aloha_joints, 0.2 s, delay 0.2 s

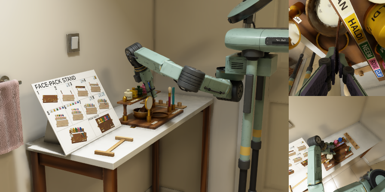R joints -83 105 73 104 47 103 94, 582 136 926, -20 -34 -92, 83 -56 3, 4. Torso joints 544. Base. Camera -208 1742 1324, 45 -87 -22, -89 -46 0
[-1.450, 1.829, 1.276, 1.815, 0.821, 1.802, 1.641, 0.03, 0.544, 0.000, 0.000, 0.000]

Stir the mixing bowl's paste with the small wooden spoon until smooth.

[-1.451, 1.874, 1.302, 1.819, 0.832, 1.819, 1.571, 0.00, 0.544, 0.000, 0.000, 0.000]
